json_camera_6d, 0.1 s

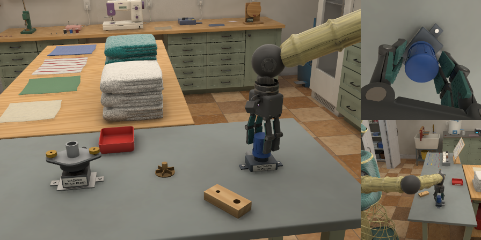R 231 61 1081, 2 92 39, -50 -33 80, 59. Base. Camera 563, -3 -92 -39
{"arm": {"position": [0.231, 0.061, 1.081], "rotation": [-0.865, 0.208, -0.457, -0.502, -0.328, 0.800], "gripper": 0.059}, "base": [0.000, 0.000, 0.000]}

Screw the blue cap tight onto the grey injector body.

{"arm": {"position": [0.231, 0.061, 1.082], "rotation": [-0.665, 0.297, -0.685, -0.747, -0.243, 0.620], "gripper": 0.059}, "base": [0.000, 0.000, 0.000]}
